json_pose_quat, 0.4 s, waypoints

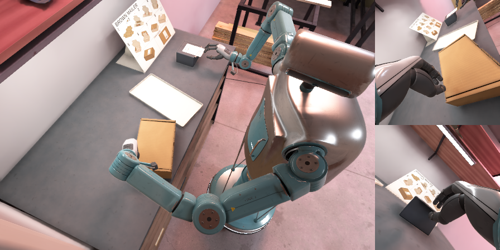R 369 -550 80, 82 -23 -53, 51 -14 85, 22, tips 15 28 124, 21 66 125, 4 65 125. L 604 162 127, 1 -8 -100, -34 94 -7, 12, tips 15 -33 124, 21 -60 126, 4 -60 126. Base. Camera 397 540 957, 2 -56 -83, -99 -12 5
{"right": {"position": [0.369, -0.550, 0.080], "rotation": [0.387, 0.696, 0.528, 0.295], "gripper": 0.022, "thumb": [0.015, 0.028, 0.124], "index": [0.021, 0.066, 0.125], "middle": [0.004, 0.065, 0.125]}, "left": {"position": [0.604, 0.162, 0.127], "rotation": [0.004, 0.171, -0.985, 0.038], "gripper": 0.012, "thumb": [0.015, -0.033, 0.124], "index": [0.021, -0.060, 0.126], "middle": [0.004, -0.060, 0.126]}, "base": [0.000, 0.000, 0.000]}

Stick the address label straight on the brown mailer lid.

{"right": {"position": [0.389, -0.556, 0.078], "rotation": [0.387, 0.700, 0.525, 0.290], "gripper": 0.023, "thumb": [0.015, 0.027, 0.124]}, "left": {"thumb": [0.016, -0.033, 0.124]}}
